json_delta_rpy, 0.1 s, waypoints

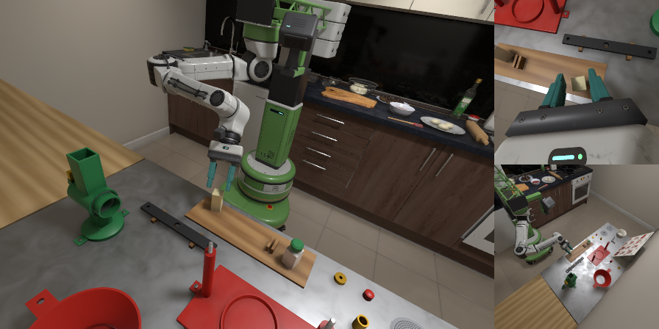R 804 201 104, 59 27 -76, 42 -91 0, 44. Base. Camera 1241 504 547, -74 -38 -56, -53 83 14

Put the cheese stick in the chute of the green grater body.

{"arm": {"position": {"x": 0.5, "y": -0.9, "z": -17.4}}}
